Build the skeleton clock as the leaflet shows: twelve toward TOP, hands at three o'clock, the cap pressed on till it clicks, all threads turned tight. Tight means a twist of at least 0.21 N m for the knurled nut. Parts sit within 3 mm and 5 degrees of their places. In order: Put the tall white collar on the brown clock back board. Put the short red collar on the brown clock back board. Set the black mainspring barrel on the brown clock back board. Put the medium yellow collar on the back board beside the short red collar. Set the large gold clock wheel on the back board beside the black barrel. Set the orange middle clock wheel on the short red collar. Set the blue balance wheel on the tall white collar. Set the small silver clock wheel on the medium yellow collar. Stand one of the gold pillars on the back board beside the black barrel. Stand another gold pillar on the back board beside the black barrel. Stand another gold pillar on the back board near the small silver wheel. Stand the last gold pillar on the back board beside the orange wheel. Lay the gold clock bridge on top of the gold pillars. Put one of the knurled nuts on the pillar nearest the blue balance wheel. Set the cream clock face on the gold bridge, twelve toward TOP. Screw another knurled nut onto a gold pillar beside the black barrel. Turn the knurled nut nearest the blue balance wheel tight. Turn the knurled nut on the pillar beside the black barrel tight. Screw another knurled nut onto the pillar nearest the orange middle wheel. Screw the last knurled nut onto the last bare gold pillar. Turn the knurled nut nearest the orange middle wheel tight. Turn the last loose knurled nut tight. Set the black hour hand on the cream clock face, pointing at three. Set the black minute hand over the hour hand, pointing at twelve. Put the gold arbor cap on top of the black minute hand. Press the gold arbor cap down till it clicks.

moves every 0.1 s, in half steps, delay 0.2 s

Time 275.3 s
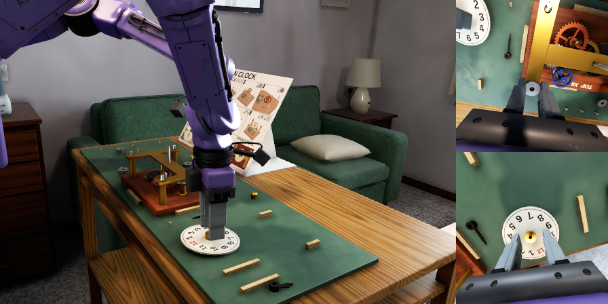C517 R494586409500600500535500406040e474471354 L491571455500600500447500585025e417490482

R500502500500500500494 L500504500500500500515
hold
hold
hold
R498504501 L499494503
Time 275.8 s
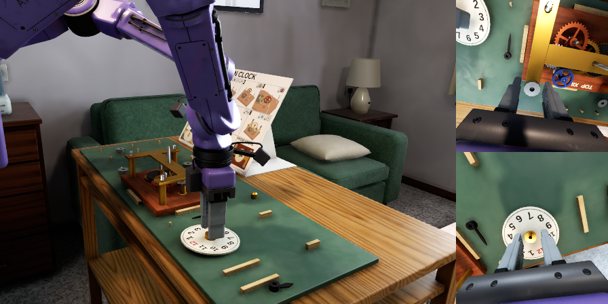C517 R494586409500600500535500406034e474471354 L491571455499600500447500585040e417490482

R493506504500506500500 L498476504
R491512505500508500500 L495462519499498498500
R492520502 L488460545499496498500
R494524501 L479470576500492500500
R498522501 L473490601500490500500e467466569
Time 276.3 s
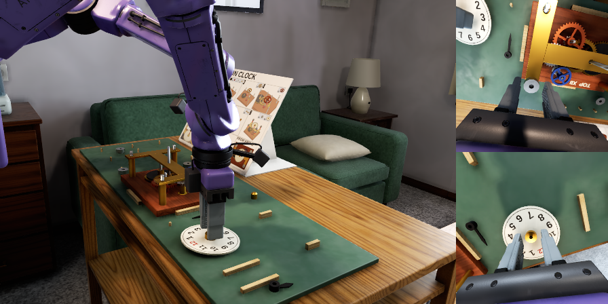C517 R493586409500600500532500405034e474471355 L491568455500600500446500584040e416488483

R499516503 L470506615498488501500e467478576
R501510502 L467518621498488501500e465486578
L467524621501488502500e465492573
L468528620501490502500
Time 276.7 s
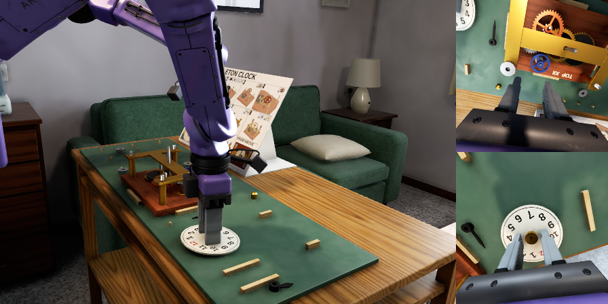C517 R493589409500600500531500405034e475472356 L487565469500600500442500582040e412482493

L468528620501490502500
L468528620500490500500
L469526618500488500500
L471524609500488500500
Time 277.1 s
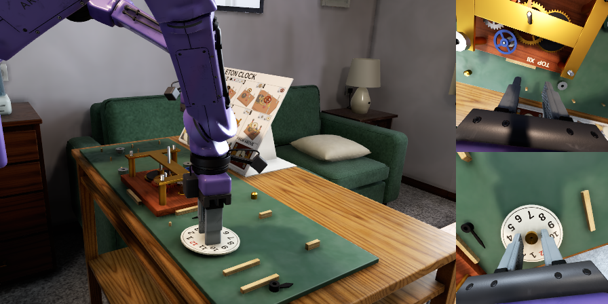C517 R493589409500600500531500405034e475473356 L481569492500600500437500577040e405482507

L476522595e471508544
L480520575501494502500e477510535
L487514552500496500500
L494508529500496500500
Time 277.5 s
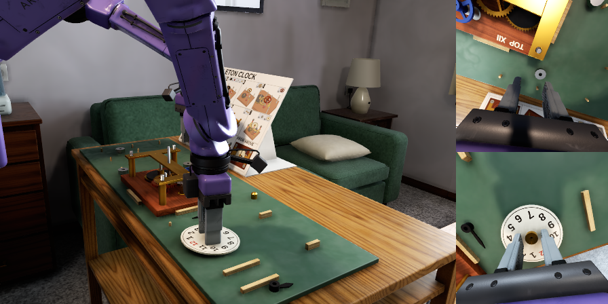C517 R493589409500600500531500405034e475473356 L476572509500600499432501574040e400483515

hold
hold
hold
hold
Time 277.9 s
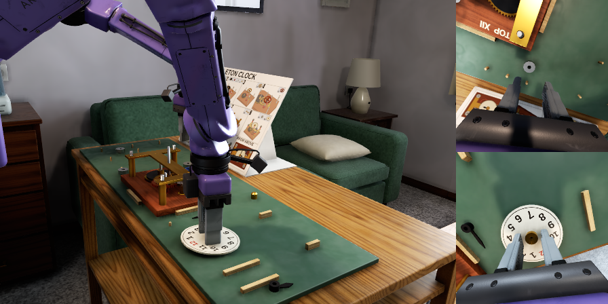C517 R493589409500600500531500405034e475472356 L475573514500600499431501572040e399484516

hold
hold
L503504498
hold
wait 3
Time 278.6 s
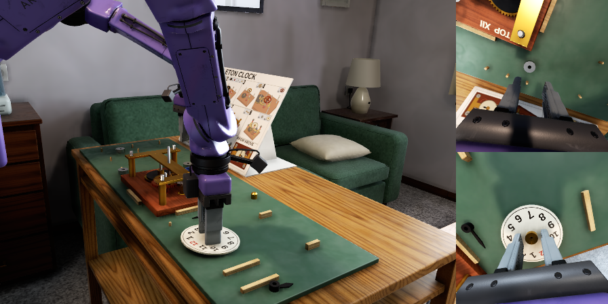C517 R493589409500600500531500405034e475472356 L475573514500600500431500572040e399484516

R503508501499500506500
R503506501497500511500
R506504501495500515500
R506502501497500514500
hold
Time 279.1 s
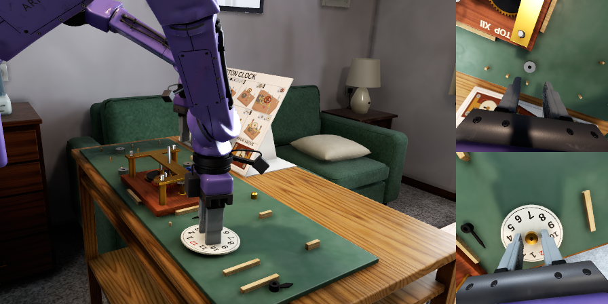C517 R493589409495600498531500405034e476474356 L475574514500600500431500572040e399484516

hold
hold
R500500500
hold
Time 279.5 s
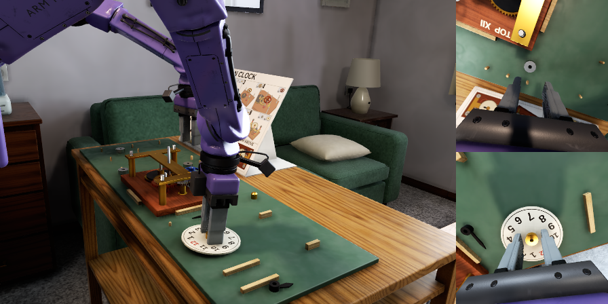C517 R493589409492600498531500405034e477475356 L475574514500600500431500572040e399484516

hold
R500502500500500500466
hold
hold
hold
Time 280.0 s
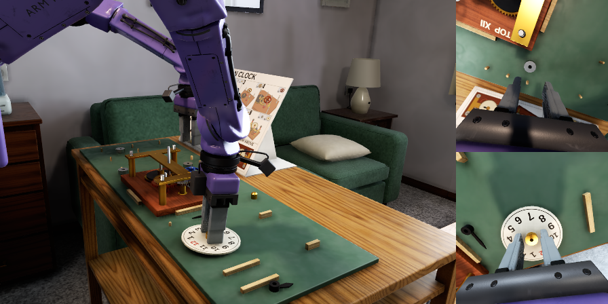C517 R494589409492600498531500405020e477475356 L475574514500600499431500572040e399484516

R498492501
R498474501
R498452504500500496500
R494434506502500492500e464452480
R494430509504500488500
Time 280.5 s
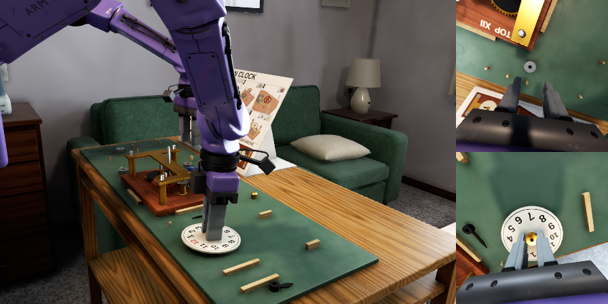C517 R494587409492600498531500405020e476475355 L475574514500600499431500572040e399484516

R494440509504500488500
R495460508504500491500
R498480504501500494500
hold
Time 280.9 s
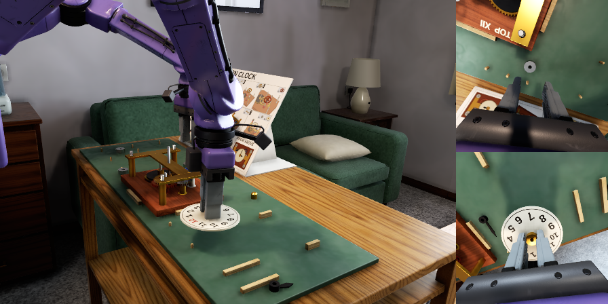C517 R493576410497600500531500405020e471468352 L475574514500600499431500572040e399484516

hold
hold
R495498510500484500500
R489494523500464500500
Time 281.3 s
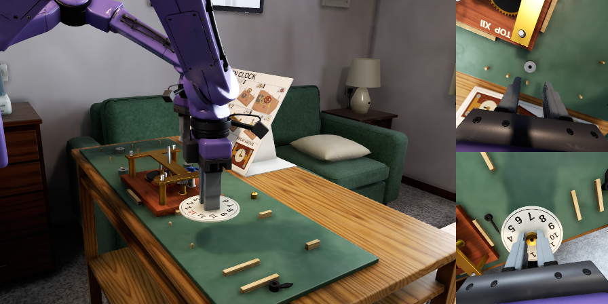C517 R492574411500600500531500405020e469466351 L475574514500600499431500572040e399484516

R482486539500440500500
R476482552499420498500
R471478564500406500500
R467476569500396500500
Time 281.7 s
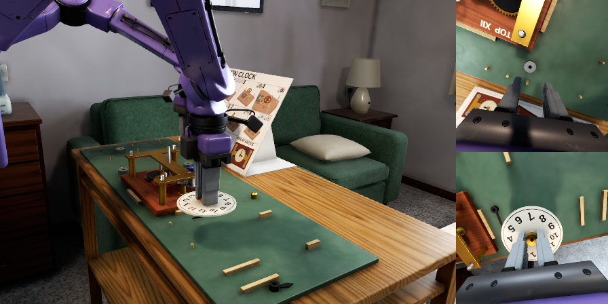C517 R490572416500600500556500417020e470466353 L475574514500600500431500572040e399484516

R467474572500392500500e502496538
R467476572500390500500e502494541
R465474573501388502500e502496541
R465474573501388502500e502498541
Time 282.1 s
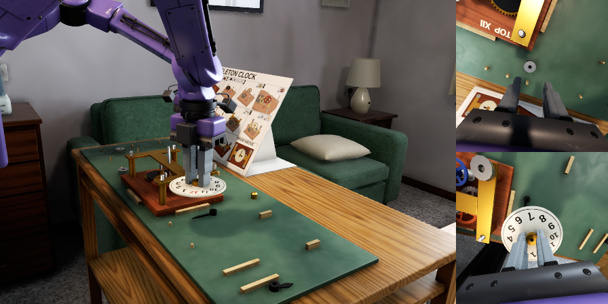C517 R485567427501600499593499463020e471466360 L475574514500600500431500572040e399484516

R465474573501388502500
R467476572502388499500
R467476572502388499500
R465476573501388502500
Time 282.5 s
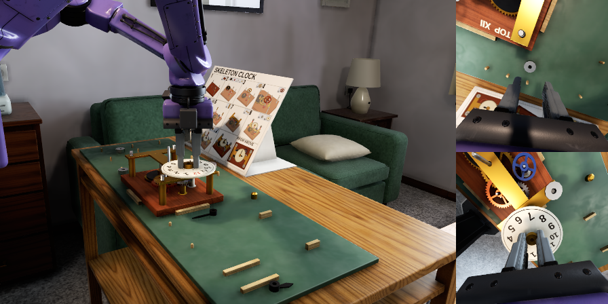C517 R480563438500600499598500517020e471466366 L475574514500600500431500572040e399484516

R465476573501388502500
R465480573500388500500e496504554
R465488573500388500500e493506558
R465496573500388500500e493510561
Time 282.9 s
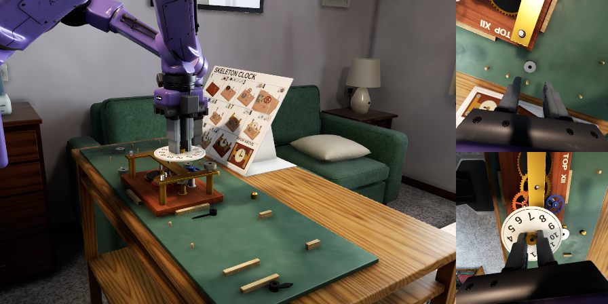C517 R474559450500600500569500572020e472467374 L475574514500600500431500572040e399484516

R467502569500394500500e495516557
R472504562501404502500e496516551
R478508549501426502500
R483512534501448502500
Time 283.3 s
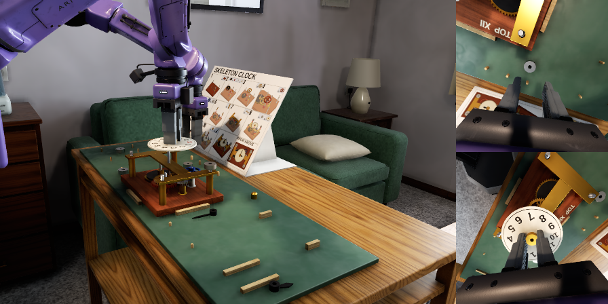C517 R468558463500600500508500600020e471470386 L475574514500600500431500572040e399484516

R491512520502470499500
R495508508
hold
hold
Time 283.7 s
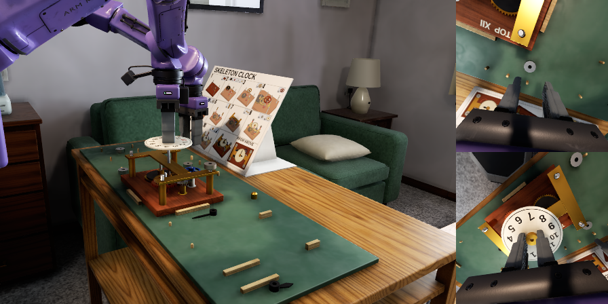C517 R466559467500600500485500599020e471472390 L475574514500600499431500572040e399484516

hold
R500504500
R500508500
R502510499
R502510499
